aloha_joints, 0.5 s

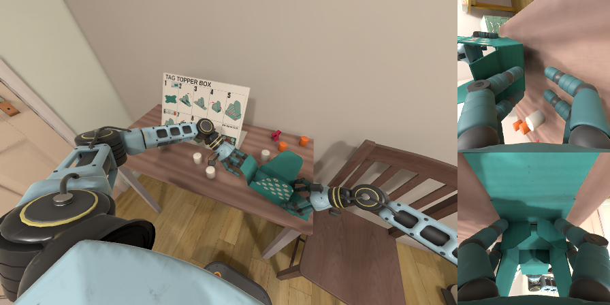R joints 72 50 -96 102 -69 38 36, 456 -48 41, 4 71 -70, -100 6 1, 62, tips 19 -42 133, 19 36 133, -19 51 132, -19 -51 132. L joints 57 59 -75 90 129 -60 -85, 470 156 61, -5 -80 -60, 4 60 -80, 27, tips 19 22 131, 19 -22 131, -19 -22 131, -19 22 131. Torso joints 669. Base. Head 27 48. Camera 124 37 567, 59 31 -74, 46 -89 0
[0.993, 1.032, -1.307, 1.567, 2.243, -1.053, -1.490, 0.24, 0.019, 0.022, 0.131, 0.019, -0.022, 0.131, -0.019, -0.022, 0.131, -0.019, 0.022, 0.131, 1.256, 0.867, -1.684, 1.775, -1.198, 0.664, 0.625, 0.56, 0.019, -0.042, 0.133, 0.019, 0.036, 0.133, -0.019, 0.051, 0.132, -0.019, -0.051, 0.132, 0.669, 0.000, 0.000, 0.000, 0.480, 0.838]

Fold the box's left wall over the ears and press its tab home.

[1.067, 1.019, -1.366, 1.638, 2.062, -1.028, -1.315, 0.24, 0.019, 0.022, 0.131, 0.019, -0.022, 0.131, -0.019, -0.022, 0.131, -0.019, 0.022, 0.131, 1.306, 0.825, -1.741, 1.768, -1.283, 0.673, 0.731, 0.73, 0.019, -0.049, 0.131, 0.019, 0.049, 0.131, -0.019, 0.046, 0.130, -0.019, -0.047, 0.131, 0.669, 0.000, 0.000, 0.000, 0.480, 0.838]
